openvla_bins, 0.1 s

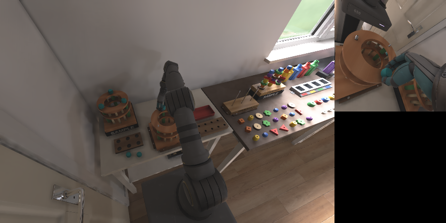R -25 -25 775, 0 65 76, -51 65 -56, 22, tips 12 22 104, 20 57 106, 5 56 105. Base. Camera 744, 0 -64 -76

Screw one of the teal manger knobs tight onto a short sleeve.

129 128 128 128 153 158 16 128 128 128 128 128 128 128 128 128 128 128 128
